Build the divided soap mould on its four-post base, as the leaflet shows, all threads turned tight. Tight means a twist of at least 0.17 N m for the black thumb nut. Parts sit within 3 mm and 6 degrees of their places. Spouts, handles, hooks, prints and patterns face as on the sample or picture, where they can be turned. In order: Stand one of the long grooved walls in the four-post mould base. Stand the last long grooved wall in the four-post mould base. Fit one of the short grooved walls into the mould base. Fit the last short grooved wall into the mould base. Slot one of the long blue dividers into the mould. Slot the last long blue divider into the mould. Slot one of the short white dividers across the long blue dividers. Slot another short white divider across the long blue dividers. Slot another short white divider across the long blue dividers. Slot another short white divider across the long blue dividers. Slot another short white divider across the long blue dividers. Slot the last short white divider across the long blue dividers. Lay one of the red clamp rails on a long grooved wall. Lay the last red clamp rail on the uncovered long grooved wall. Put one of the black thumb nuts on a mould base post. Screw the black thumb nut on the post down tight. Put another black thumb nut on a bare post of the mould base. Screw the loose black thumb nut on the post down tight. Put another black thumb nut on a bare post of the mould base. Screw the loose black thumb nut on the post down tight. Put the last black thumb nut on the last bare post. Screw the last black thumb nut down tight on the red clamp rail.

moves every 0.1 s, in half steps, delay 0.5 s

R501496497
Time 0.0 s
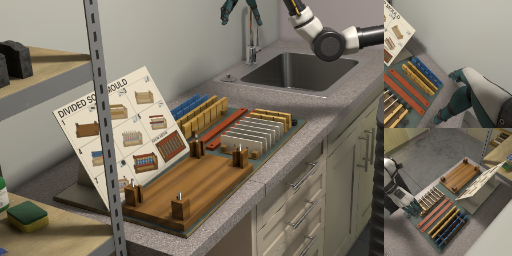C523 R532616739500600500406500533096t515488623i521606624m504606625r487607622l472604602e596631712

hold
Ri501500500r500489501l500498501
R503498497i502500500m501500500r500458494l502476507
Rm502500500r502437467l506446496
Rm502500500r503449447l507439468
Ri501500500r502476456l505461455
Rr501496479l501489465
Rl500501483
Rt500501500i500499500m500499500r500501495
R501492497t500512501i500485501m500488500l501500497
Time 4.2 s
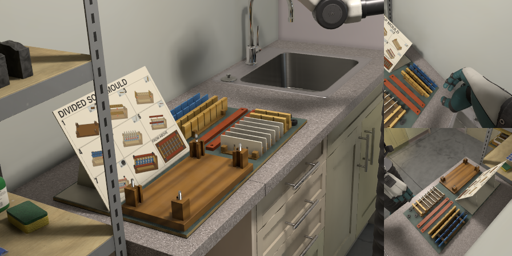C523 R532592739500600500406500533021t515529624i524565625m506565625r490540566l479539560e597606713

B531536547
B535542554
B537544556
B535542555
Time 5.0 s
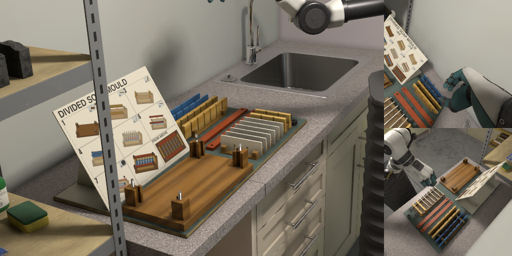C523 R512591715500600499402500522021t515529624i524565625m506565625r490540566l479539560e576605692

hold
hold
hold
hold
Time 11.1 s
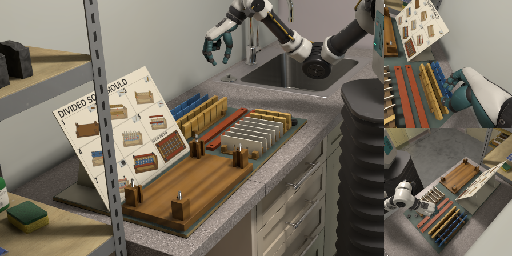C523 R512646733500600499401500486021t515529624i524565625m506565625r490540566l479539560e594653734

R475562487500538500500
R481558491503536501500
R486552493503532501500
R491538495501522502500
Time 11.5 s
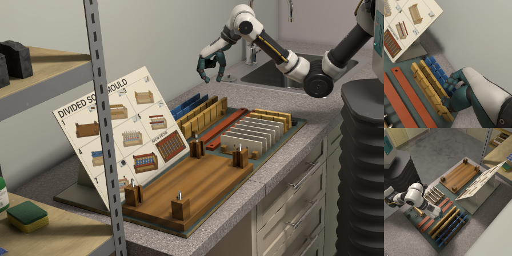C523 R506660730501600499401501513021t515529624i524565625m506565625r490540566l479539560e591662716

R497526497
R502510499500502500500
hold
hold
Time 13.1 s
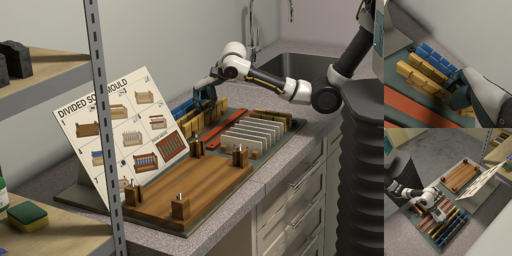C523 R499687728500600501414500551013t515533624i524561625m506561625r490540566l479539560e593668698

R504490498t502515494i498491497m500492496
R504478498t501515495r500500497l501501497
R504456498500502500500r500500497
R508432499500506500500m499493497l500500498
R518412501500508500500r500500497l500500498
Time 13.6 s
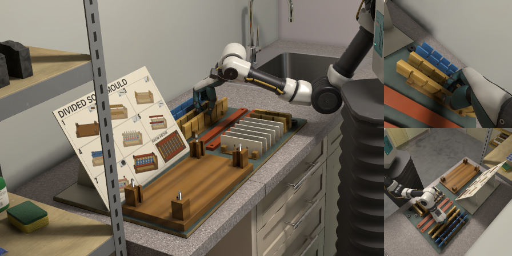C523 R499688728500600501414500551010t515535624i524560625m506560625r490540566l478539559e593668698

R528402503500512500500
R533394505500514500500r500501497l500501498
R533394505500514500500
R527412506501512497500r500501498l500501498
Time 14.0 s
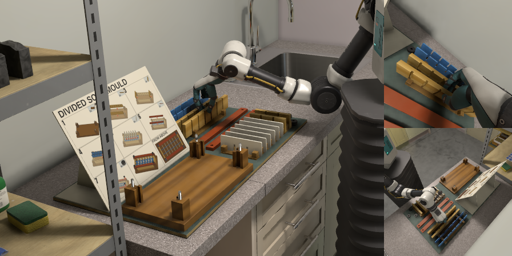C523 R500685728500600500414500551009t515535624i523559625m506559624r490540562l479540556e592667699

R519436503501508497500
R511462500499506498500
Rr499501499l500501499
R504492498
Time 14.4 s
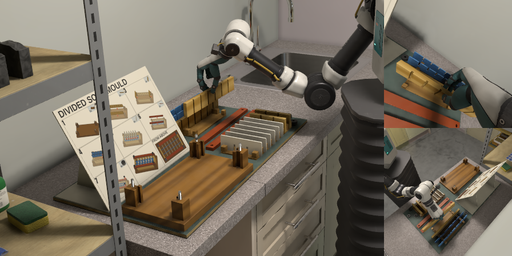C523 R504666728500600500418500558008t515535624i523559625m506559625r490540559l479540553e587664699

hold
Rr500501499
B500501501
B500507509
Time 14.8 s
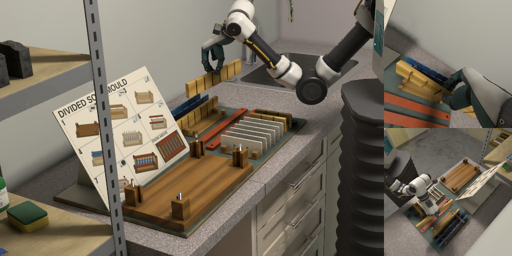C523 R508653729501600500422500563008t515535624i523559625m506559625r490541557l478541552e582660700

B500520523
B499534539
B498546553
B498554563
B498558568
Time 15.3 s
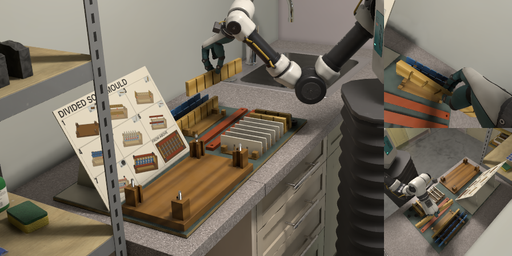C523 R508653729501600500423501563008t515535624i523559625m506559625r490542556l478542551e581660700

B497559569
B497556565
B497549558
B498538545
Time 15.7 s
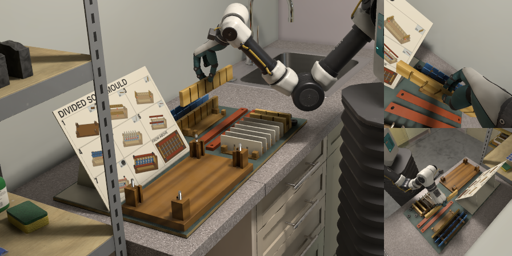C523 R500653704501600500416501555008t515535624i523559625m506559625r490542556l478542551e575660680

B499525531
B500511514
hold
hold
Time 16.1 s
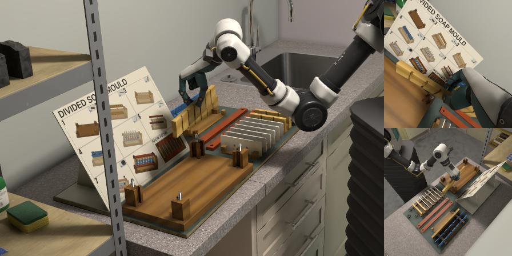C523 R492653651501600500407501537008t515535624i523559625m506559625r490542556l478542551e570660645

hold
hold
hold
hold
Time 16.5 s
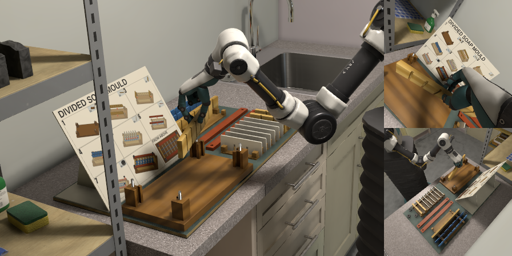C523 R492652624501600501404500528008t515535624i523559625m506559625r490542556l478542551e570660628

hold
hold
hold
hold
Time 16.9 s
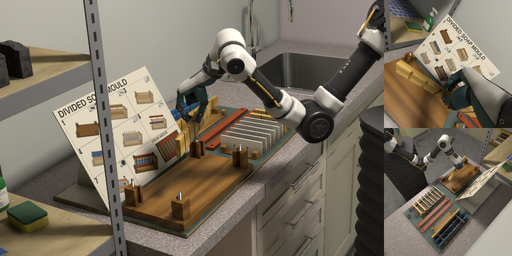C523 R491653628501600500404501528008t515535624i523559625m506559625r490542556l478542551e570660628

R494500496500504500500
R480506494500508500500
R455516492501518502500
R435524492501524502500
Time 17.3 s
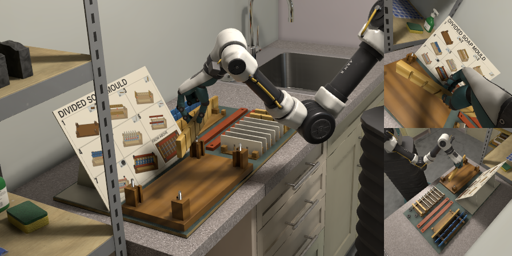C523 R492653626501600500404501528008t515535624i523559625m506559625r490542556l478542551e570660628

R427532494499528503500
R431538494499528503500
R452540495501524502500
R472534495501516502500
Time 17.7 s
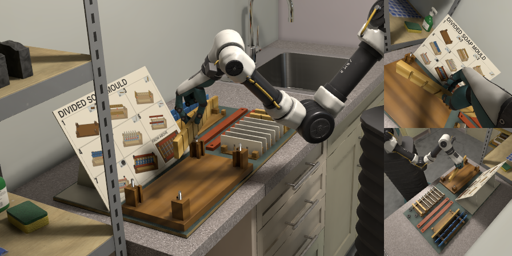C523 R489654626501600500405501531008t515535624i523559625m506559625r490542556l478542551e570659627

R490528498
R499522498
R504514500
hold
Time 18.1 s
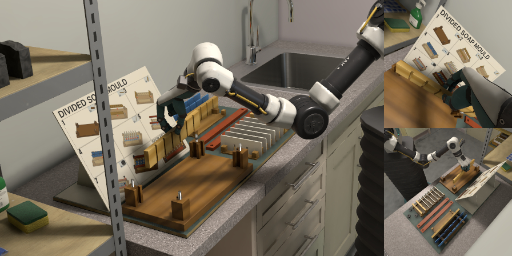C523 R475661625501600500412501547008t515535624i523559625m506559625r490542556l478542551e565654623

R502496499
hold
hold
R504496498
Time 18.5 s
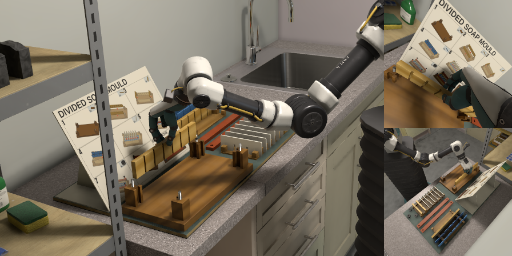C523 R471668625500600500416500554008t515535624i523559625m506559625r490542556l478542551e564653622

hold
R503500497503500501500
R503502497504500498500
R503506497504500498500
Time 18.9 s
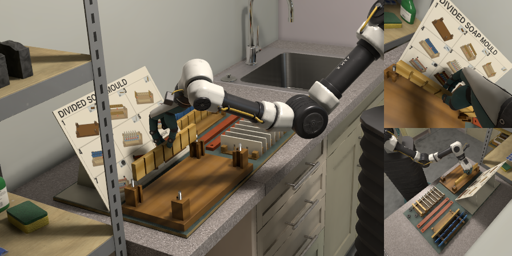C523 R471669625500600500416500553008t515535624i523559625m506559625r490542556l478542551e565653622

R501506497
R501508497502500499500
R501506497
R500502496502500499500
R499498494
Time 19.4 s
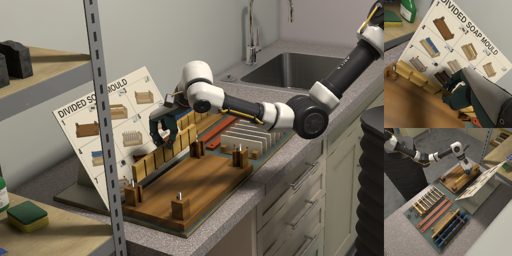C523 R471670624501600502416500554008t515535624i523559625m506559625r490542556l478542551e565654622

R502498495498500501500
R503500497
R504502498497500503500
R504500498
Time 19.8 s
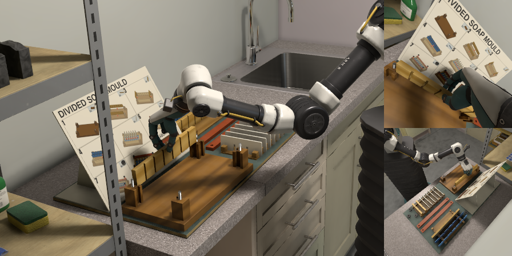C523 R471672624501600503416499554008t515535624i523559625m506559625r490542556l478542551e565654621

R504498498498500501500
R502498499
Rt503516495r500501500
R504500498
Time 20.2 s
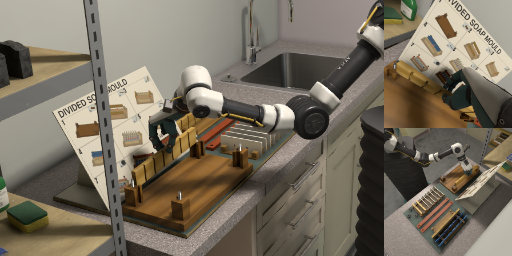C523 R471672624501600502416500554008t514535624i523559625m506559625r490542556l478542551e565654621

R504500500499500503500
R504502500497500503500
hold
hold
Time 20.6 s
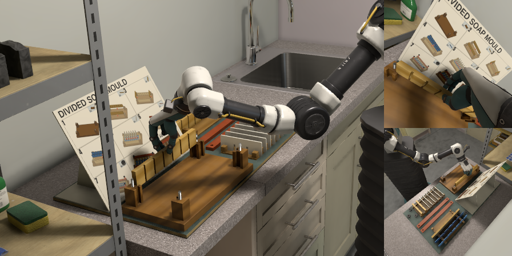C523 R471673624500600501416500554008t514535624i523558625m506559625r490542556l478542551e565654622

hold
R504508498
R504520498
R504532498497500499500
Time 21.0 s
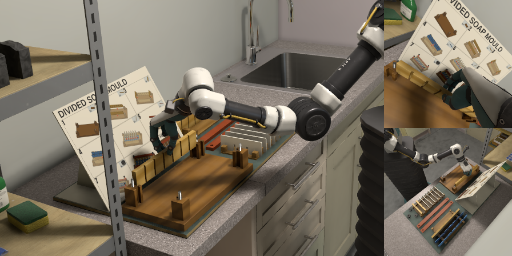C523 R471674624499600500416499554008t515535624i523559625m506559625r490543556l478542551e566655622

R501536497
R501530497
R501522497t502512496i499494498m500495498
R503510497t501504499i500498500m500498500
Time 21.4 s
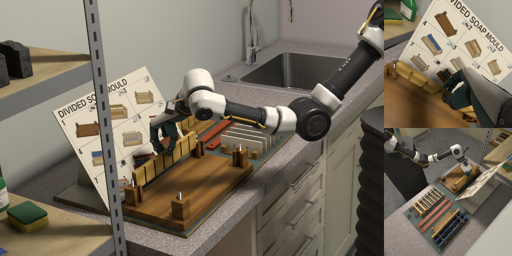C523 R471675624499600500416499554008t515535624i523559625m506559625r490543556l478542551e567656623

Rt500499500i500501500m500501500
Rt500497500i500503500m500503500
Rt500496500i500504500m500504500
Ri500503500
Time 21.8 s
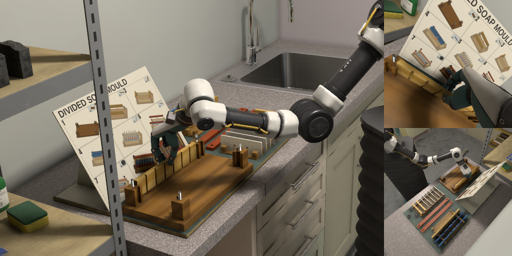C523 R471682625499600499416500554008t515535624i523559625m506559625r490543556l478542551e568657624

Rt500497500m500502500r500499502l500499501
Ri500501500r500500504l501498505
Ri500501500r500499504l500499503
R503496501m500501500r500497504l501498505
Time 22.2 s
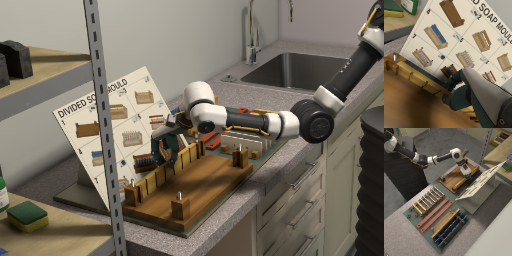C523 R471683624499600499416500554012t514533624i523560625m506561625r490543556l478542551e569658624

Rt501499500r500497504l500500503
R503496501r500499504
Rr500501503l500500502
Rr500500502
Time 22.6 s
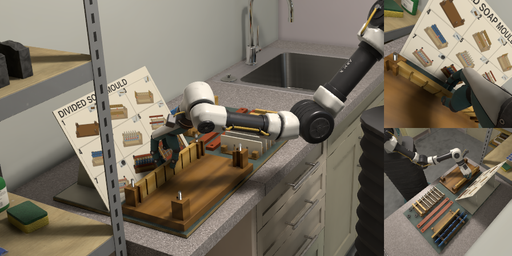C523 R471684624499600499416500554019t514530624i523564625m506564625r490543559l478541554e569658624

Rr500500502
Rl501500501
R504488498
R504474498l500499501
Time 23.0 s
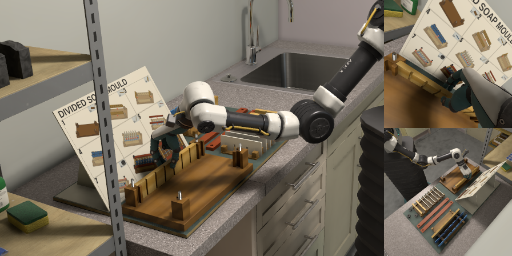C523 R471684625499600499416500554020t515529624i523564625m506565625r490540564l478540557e569658624

R502452499l500499501
R502428499502500499500
R504420498
R504434498
R504460498
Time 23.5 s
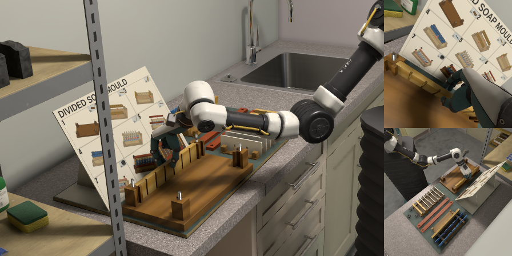C523 R471683625499600499416500554021t515529624i523564625m506565625r490540566l479540559e569658624

R502480499
hold
hold
hold
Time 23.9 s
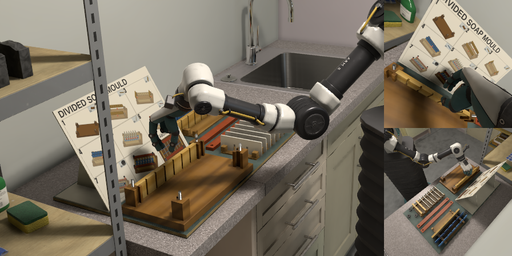C523 R471670625500600499416500554021t515529624i523564625m506565625r490540566l479539560e565654623

hold
hold
R504498498
hold
hold
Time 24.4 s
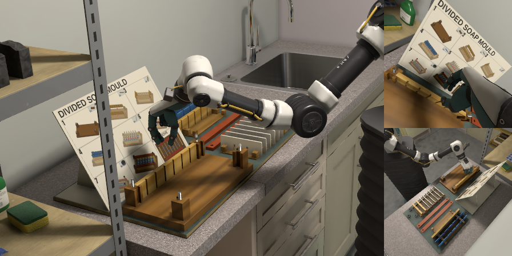C523 R471666625500600499416500554021t515529624i523564625m506565625r490540566l479539560e564653622

hold
B499498498
B497492491
B493484480
R502496505500500500500 B489475470
B486468462
B483463456
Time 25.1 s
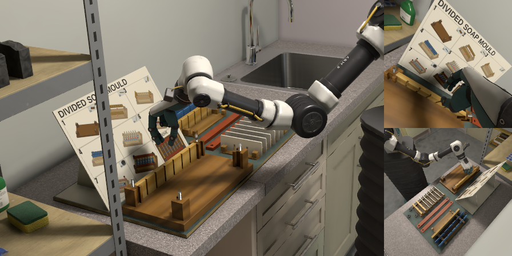C523 R471667625500600499416500554021t515529624i523564625m506565625r490540566l479539560e564653622

B482462453
B482461453
B482462454
B484466459
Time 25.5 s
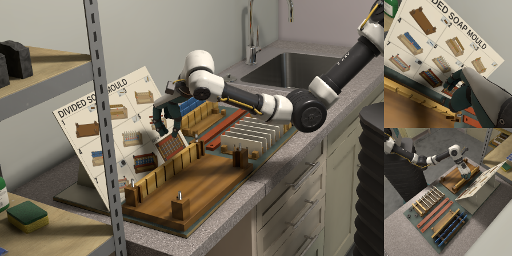C523 R474667643500600500419500559021t515529624i523564625m506565625r490540566l479539560e566653633

B487472465
B491479474
B494487484
hold
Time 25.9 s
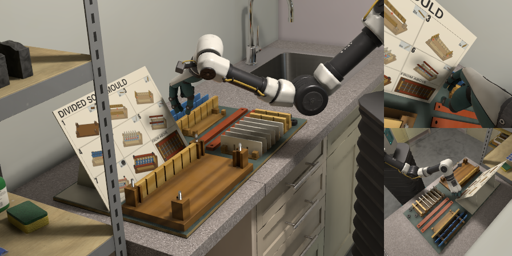C523 R484667684500600499428500570021t515529624i523564625m506565625r490540566l479539560e573653660

hold
hold
R502498499
hold
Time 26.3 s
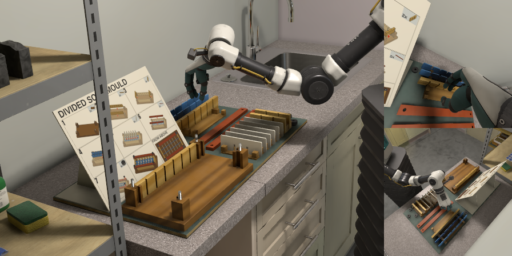C523 R494666711500600499435500576021t515529624i523564625m506565625r490540566l479539560e581653679

hold
hold
hold
hold
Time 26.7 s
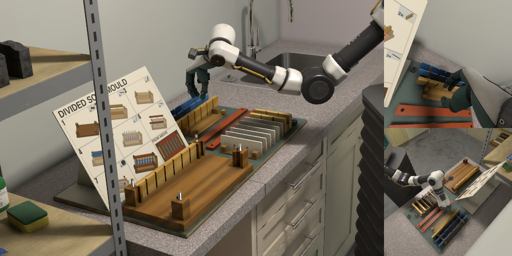C523 R494666710500600500435500576021t515529624i523564625m506565625r490540566l479539560e582653681

R500500511500494500500
R498508529500484500500
R494520560500474500500
R489532582500468500500
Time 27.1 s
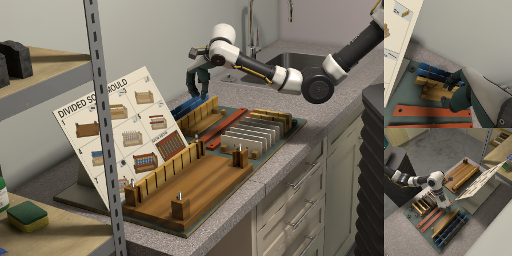C523 R495667711500600500435500576021t515529624i523564625m506565625r490540566l479539560e582653682

R488544585500466500500
R490550570501466502500
R497542541501476502500
R500530515501488502500
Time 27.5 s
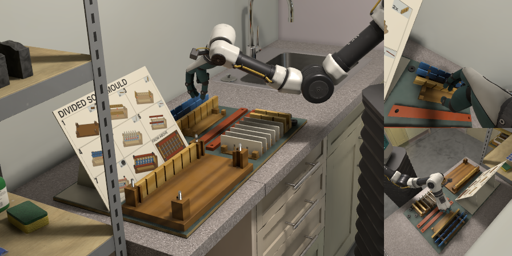C523 R494668715500600500430500571021t515529624i523564625m506565625r490540566l479539560e583653684

R502514499
R503504497
hold
hold
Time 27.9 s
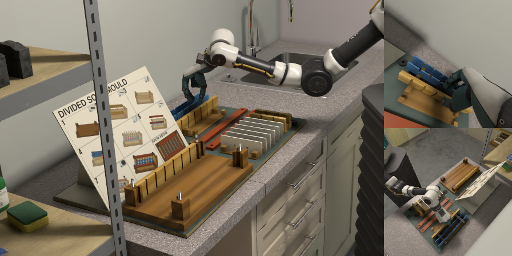C523 R491678731500600500415500553021t515529624i523564625m506565625r490540566l479539560e586653699

hold
hold
R504504498
R504512498
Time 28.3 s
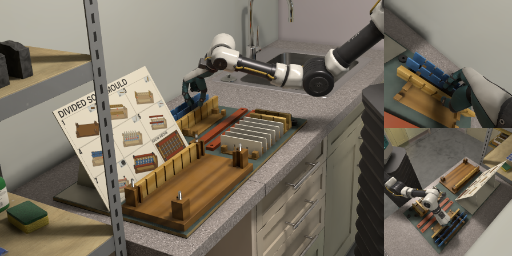C523 R491681732500600500414500551021t515529624i523564625m506565625r490540566l479539560e588654701

R504522498
R504524498502498499500t500504500i500495500m500495500
R504524498
R504516498500500500500t500504500i500495500
R501506497t500504500i500494500m500495500
Ri500499500
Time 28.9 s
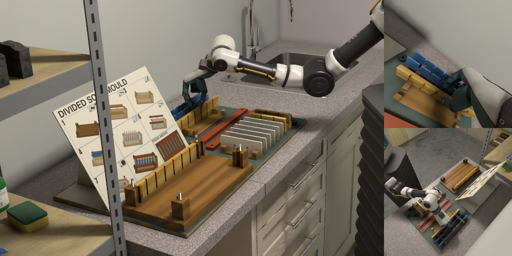C523 R491683732500600500414500551021t515529624i523564625m506565625r490540566l479539560e588654701

Rt500499500i500498499m501500500
Rt500506498i499496498m500498498r500500499l500500499
R504498498t501513496i499493498m500495497r500500497l501500497
Rt501517494i498491497m499493496
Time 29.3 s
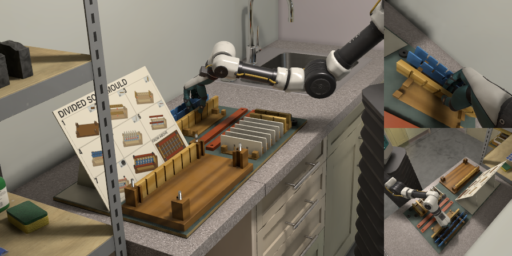C523 R491688732500600500414500550013t515532624i524560626m506560625r490540566l479539560e589655701

Rr500500497l501501497
Ri498491497m500493497r500500497l501500497
R504496500t502515495r500500497l501500498
Rr500500497l500500498
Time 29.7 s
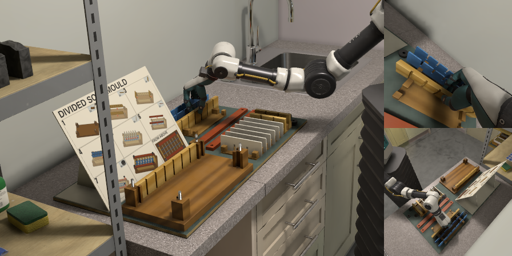C523 R491688732500600500414500551011t515533624i524558625m506559625r490540566l479539560e589655701

Rr500500497l500500498
hold
Rr500501498l500501498
R501488497
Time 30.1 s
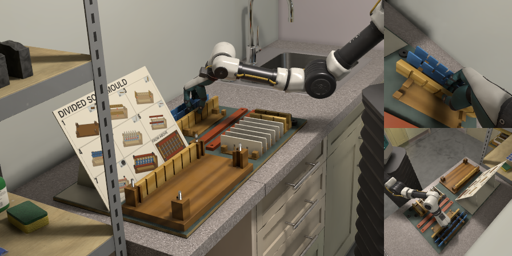C523 R491688732500600500414500551008t515535624i523558625m506558624r490540562l479539556e589655701

R501474497
R503462497500496500500m499493497r499501499l500501499
R505464496500492500500
R511470491500482500500
